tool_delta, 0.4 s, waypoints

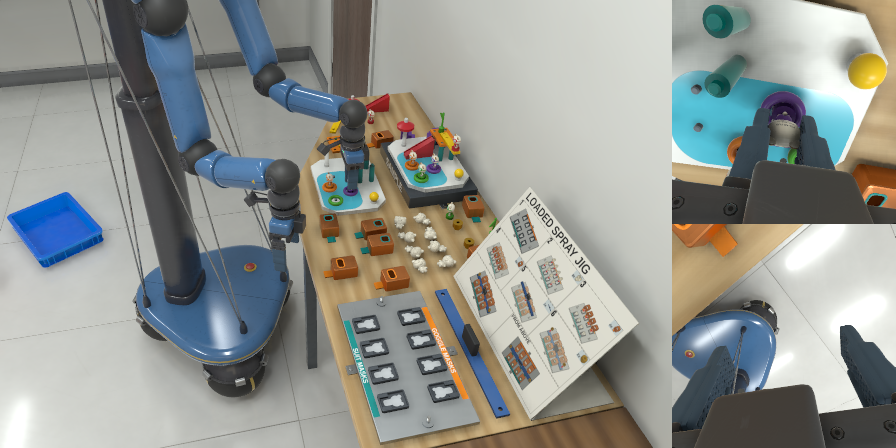R -106 991 1070, 0 100 0, -23 0 -97, 94. L 57 1039 1425, 0 100 0, 19 0 -98, 26. Base. Camera 1894, 1 64 76, 100 -1 0

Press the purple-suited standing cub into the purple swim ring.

R500500500 L499500500500500500511 B500500500
